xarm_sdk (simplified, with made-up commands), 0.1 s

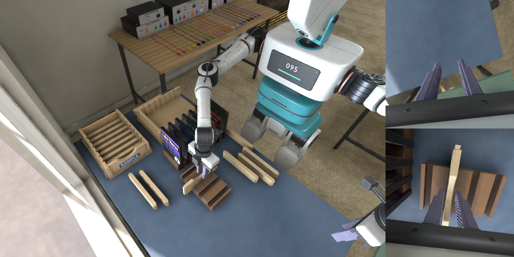R 577 -42 840, 0 0 -100, 0 100 0, 24. L 478 437 1008, -3 -13 -99, -98 22 0, 38. Base. Camera 917 279 1693, -43 -48 -77, -74 68 -1
right.set_servo_cartesian([577.4, -41.6, 839.7, -179.9, 0.2, 179.8])
right.set_gripper_position(161)
left.set_servo_cartesian([478.5, 437.3, 1007.8, 180.0, -7.4, -102.6])
left.set_gripper_position(253)
base.move(0.0, 0.0, 0.0)

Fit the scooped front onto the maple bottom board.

right.set_servo_cartesian([577.4, -41.6, 821.9, -179.9, 0.4, 179.8])
left.set_servo_cartesian([478.5, 437.3, 1008.1, 180.0, -7.4, -102.6])
base.move(0.0, 0.1, 0.0)
